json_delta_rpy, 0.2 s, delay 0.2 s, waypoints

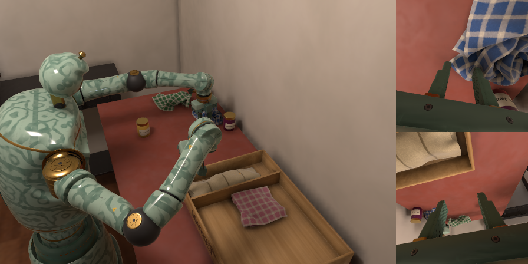R 505 -246 195, 0 56 -83, -100 0 0, 50. L 708 138 33, 5 0 -100, 99 16 5, 35. Base. Camera 239 -1020 906, 28 75 -60, 93 -35 -1

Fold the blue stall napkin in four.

{"right": {"position": {"x": 0.4, "y": 0.9, "z": 0.5}}, "left": {"position": {"x": 1.6, "y": -2.3, "z": -19.9}, "rotation": {"roll": 0.0, "pitch": 0.0, "yaw": -3.5}}, "base": {"forward": 0.2, "left": 0.0, "turn_left": 0.0}}
